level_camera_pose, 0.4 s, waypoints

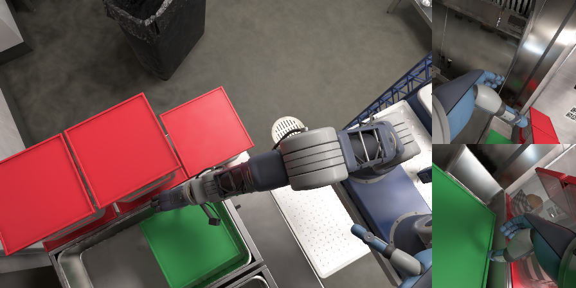R -137 1072 88, -24 97 -5, -95 -24 -18, 45, tips 11 8 104, 18 65 105, 3 66 105, -9 66 102. L 177 520 -36, -92 24 32, 34 7 94, 81, tips 13 10 103, 18 -89 104, 3 -89 105, -11 -90 102. Camera 1234, 0 97 25, 100 0 0
R466768272476597495405476482045t500500500i500500500m500500500r500500500 L544630241408524532534507594081t500500500i500500500m500500500r500500500

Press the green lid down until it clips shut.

R466765271476597495405476482040t501505500r498500500
